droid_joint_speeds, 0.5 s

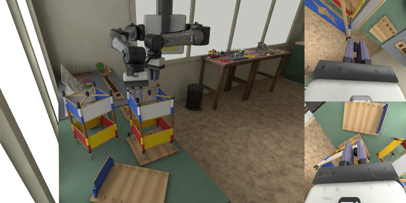R joints 93 14 -101 36 90 -60 22, 805 -197 357, 47 3 -88, 5 -100 -1, 12. L joints 94 -7 -92 56 94 -90 23, 584 -113 362, 0 0 -100, -63 -77 0, 13. Torso joints 403. Camera 1408 -171 676, -87 5 -48, 6 100 -1

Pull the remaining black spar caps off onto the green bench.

[0.02, 0.01, 0.01, 0.02, 0.00, -0.02, 0.01, 1.00, 0.00, 0.01, 0.00, 0.02, 0.00, 0.00, 0.01, 1.00, -0.001]
